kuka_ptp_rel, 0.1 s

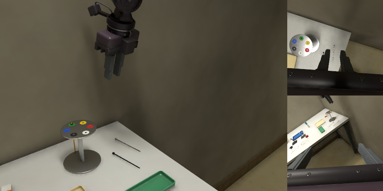R joints 32 58 -8 131 -64 19 -83, 417 -74 287, 22 89 -40, 88 -35 -32, 110. L joints -45 138 20 60 -58 38 -57, 609 531 219, 25 8 -96, 31 -95 0, 24. Torso joints 656. Camera 0 838 460, 75 -51 -42, -56 -83 0

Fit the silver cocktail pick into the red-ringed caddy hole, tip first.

; hold
